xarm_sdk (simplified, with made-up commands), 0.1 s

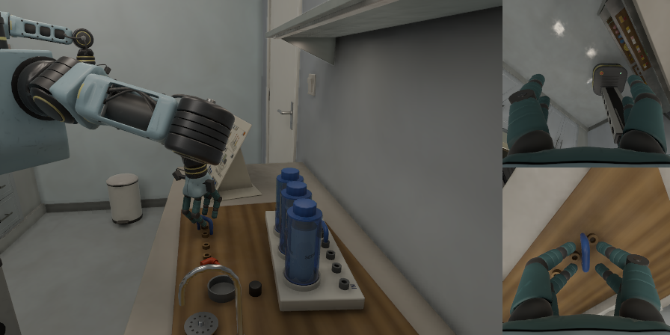R 358 -288 56, 14 0 -99, 99 -3 14, 28, tips 19 -22 132, 19 22 131, -19 22 131, -19 -22 131. L 448 319 325, 0 0 -100, 0 -100 0, 112, tips 19 66 131, 19 -66 131, -19 -66 131, -19 66 131. Base. Camera -249 -842 470, 79 52 -32, 55 -84 0
right.set_servo_cartesian([357.9, -287.6, 56.3, 172.2, 0.0, 88.2])
right.set_gripper_position(209)
right.move_thumb(18.6, -22.0, 131.5)
right.move_index(18.6, 21.8, 131.3)
right.move_middle(-18.6, 21.8, 131.0)
right.move_ring(-18.6, -21.7, 131.4)
left.set_servo_cartesian([447.9, 319.1, 325.0, 180.0, 0.1, 0.1])
left.set_gripper_position(850)
left.move_thumb(18.6, 66.1, 131.0)
left.move_index(18.6, -66.1, 131.0)
left.move_middle(-18.6, -66.1, 131.0)
left.move_ring(-18.6, 66.1, 131.0)
base.move(0.0, 0.0, 0.0)

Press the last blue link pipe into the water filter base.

right.set_servo_cartesian([357.8, -287.5, 56.2, 172.2, -0.1, 88.2])
right.set_gripper_position(135)
right.move_thumb(18.6, -16.0, 131.5)
right.move_index(18.6, 16.8, 131.3)
right.move_middle(-18.6, 16.8, 131.0)
right.move_ring(-18.6, -15.7, 131.4)
left.set_servo_cartesian([447.6, 319.2, 325.0, 179.9, 0.1, 0.1])
base.move(0.0, -0.1, 0.0)
